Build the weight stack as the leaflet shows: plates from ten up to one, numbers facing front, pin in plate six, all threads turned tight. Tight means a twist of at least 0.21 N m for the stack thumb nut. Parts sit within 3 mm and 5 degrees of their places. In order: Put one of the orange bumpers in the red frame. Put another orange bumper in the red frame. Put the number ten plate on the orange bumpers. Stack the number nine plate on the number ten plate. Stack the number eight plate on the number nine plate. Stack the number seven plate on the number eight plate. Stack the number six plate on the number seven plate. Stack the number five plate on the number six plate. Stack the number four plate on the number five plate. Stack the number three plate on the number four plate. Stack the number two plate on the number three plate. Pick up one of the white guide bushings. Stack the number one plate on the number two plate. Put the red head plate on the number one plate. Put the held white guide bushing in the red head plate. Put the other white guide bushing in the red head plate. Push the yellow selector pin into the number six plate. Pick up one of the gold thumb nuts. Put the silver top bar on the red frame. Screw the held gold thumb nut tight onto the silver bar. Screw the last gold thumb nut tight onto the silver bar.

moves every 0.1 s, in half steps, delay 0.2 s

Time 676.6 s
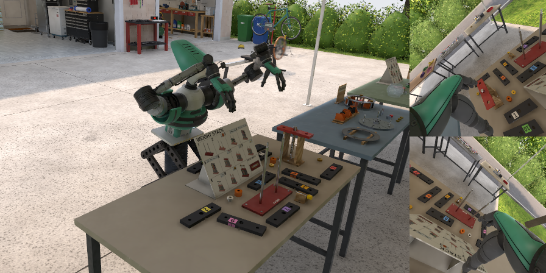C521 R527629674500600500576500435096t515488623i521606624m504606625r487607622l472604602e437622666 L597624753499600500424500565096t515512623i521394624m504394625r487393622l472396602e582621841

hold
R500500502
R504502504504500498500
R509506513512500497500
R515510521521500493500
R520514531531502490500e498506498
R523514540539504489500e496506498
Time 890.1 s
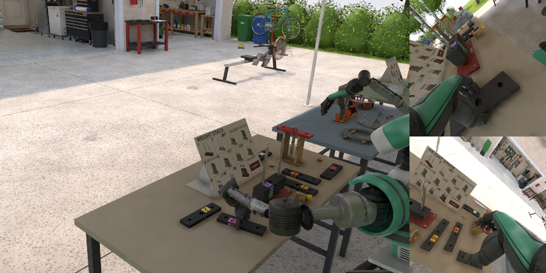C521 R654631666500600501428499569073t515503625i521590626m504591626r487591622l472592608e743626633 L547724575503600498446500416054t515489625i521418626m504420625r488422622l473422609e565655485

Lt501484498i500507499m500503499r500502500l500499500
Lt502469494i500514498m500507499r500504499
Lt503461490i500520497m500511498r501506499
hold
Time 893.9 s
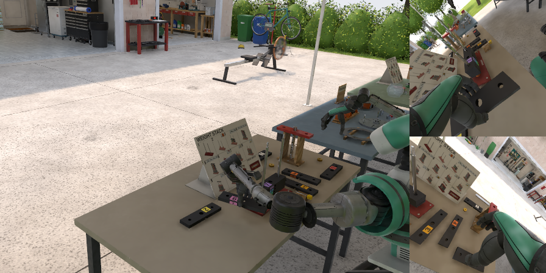C521 R663656680499600500423499564075t515502625i521592626m504593626r488593622l472593608e755639633 L547695575504600498447500415050t515487625i521421625m504422625r488424622l472425609e565648483

R544606557500492502500e523528492 L504376500
R544606557498494502500 L504374502500498500500
R544604557500494502500 L509378513500490502500e502454530
R544604555500492502500 L514382525500482502500
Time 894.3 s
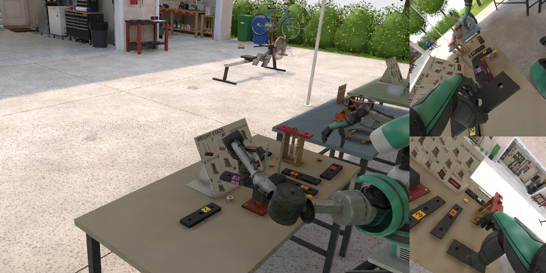C521 R672681694498600499419499559075t515502625i521592626m504593626r488593622l472594607e760648631 L547668575504600498447500415050t515487625i521421625m504422625r488424622l472425609e565642488

R542596551500492502500 L527392546500472500500
R537586545500494500500 L536408563500460500500
R526562534 L544430581500448502500
R517540521500498500500 L548452592500440502500
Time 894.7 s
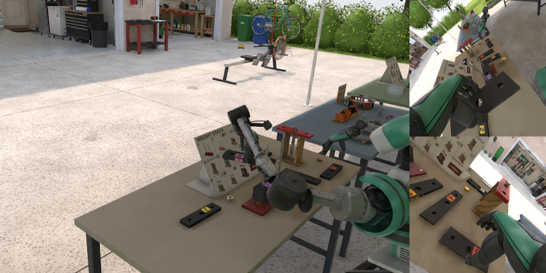C521 R680702705498600498416499555075t515502625i521592626m504593626r488593622l472594607e759654632 L550647582504600498460500408050t515487625i521421625m504422625r488424622l472425609e566633495

R509516511 L553472598502436500500e513460543
R504504502 L553486600502434500500e517458547
L555494600502434502500e522454558
L555496600502434502500e529450572
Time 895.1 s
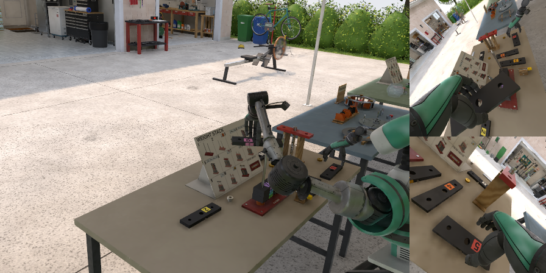C521 R683709709498600497416500554075t515502625i521592626m504593626r488593622l472594607e758656633 L558639599504600499495499400050t515487625i521421625m504422625r488423622l472425609e567627502

R502500498 L553498600502436502500e540448583
L549496598502438502500e549452594
L544496585500444502500e554462590
L537494569500452502500e552472580
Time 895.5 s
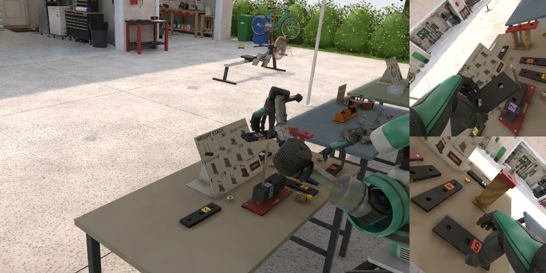C521 R683709709498600498416499554075t515502625i521592626m504593626r488593622l472594607e758655633 L569640619504600501539499408050t515487625i521421625m504422625r488423622l472425609e573618516

L527492548502466502500e542482559
L518492529502478502500e531488540
L509492513502488500500e517494519
Le508496507
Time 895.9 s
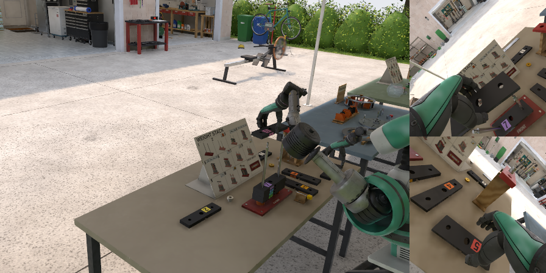C521 R683709709498600498416499554075t515502625i521592626m504593626r488593622l472594607e758655633 L576640635503600502567499426050t515487625i521421625m504422625r488424622l472425609e583612532

hold
hold
hold
hold
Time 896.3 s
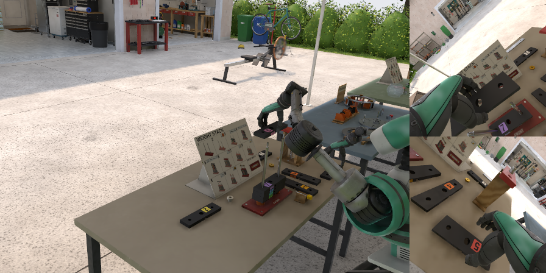C521 R683709709498600498416499554075t515502625i521592626m504593626r488593622l472594607e758656633 L577640637503600502571500430050t515487625i521421625m504422625r488423622l472425609e585611535

hold
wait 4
R502496496 L500490496
hold
hold
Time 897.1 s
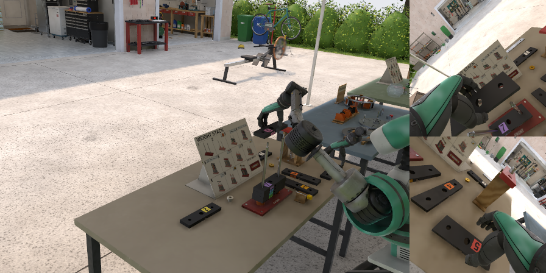C521 R683709709498600498416499554075t515502625i521592626m504593626r488593622l472594607e758656633 L577640637503600502571500430050t515487625i521421625m504422625r488423622l472425609e585611535

R502496498 L502492496
hold
L504492494498500500500
L513494485
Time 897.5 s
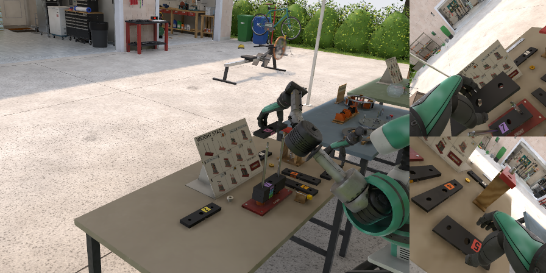C521 R683709709498600498416499554075t515502625i521592626m504593626r488593622l472594607e758655633 L577640636503600502571500430050t515487625i521421625m504422625r488423622l472425609e585611534

L524500476498500500500
L528506468498498500500
L528512466496498500500
L520518475e493498483
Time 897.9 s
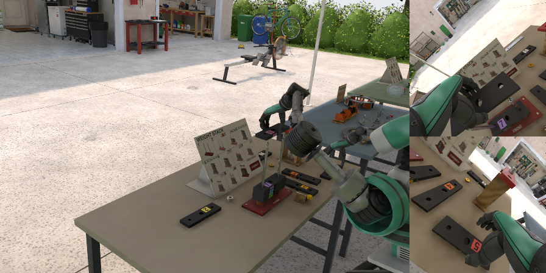C521 R683709709498600498416499554075t515502625i521592626m504593626r488593622l472594607e758655633 L580642633503600501571499430050t515487625i521421625m504422625r488423622l472425609e584611533

L511524489e493504489
L502526498e492508495
L500526498e494506498
L502518498e496504498
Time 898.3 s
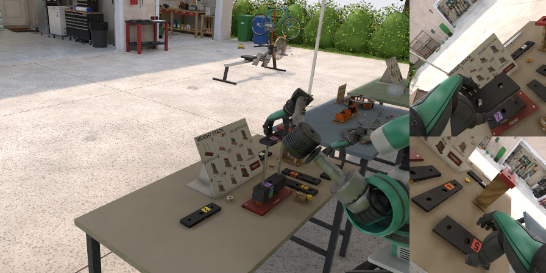C521 R683709709498600498416499554075t515502625i521592626m504593626r488593622l472594607e758655633 L583647630503600500572498430050t515487625i521421625m504422625r488423622l472425609e582611529

L502510496e496504498
L502502498e498502498
Le500500498
hold
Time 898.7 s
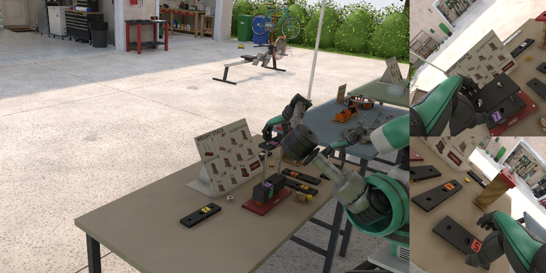C521 R683709709498600498416499554075t515502625i521592626m504593626r488593622l472594607e758655633 L583653630503600499572497430050t515487625i521421626m504422625r488423622l472425609e580613529

hold
hold
hold
hold
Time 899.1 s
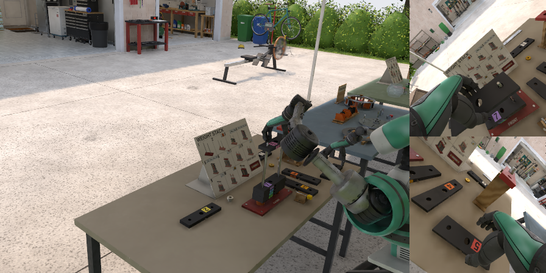C521 R683709709498600498416499554075t515502625i521592626m504593626r488593622l472594607e758655633 L583653630503600499572497430050t515487625i521421625m504422625r488423622l472425609e580613529

L502488498t503460488m501513496r499507499
hold
hold
hold
L502506496
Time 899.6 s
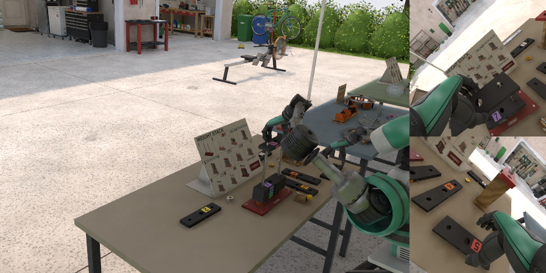C521 R683709709498600498416499554075t515502625i521592626m504593626r488593622l472594607e758655633 L583653630503600499572497430050t515487625i521421625m505422625r487424622l472425609e580613529

L502526498
L502556498e488518499
L502578498e486522499
L504596498e484528503
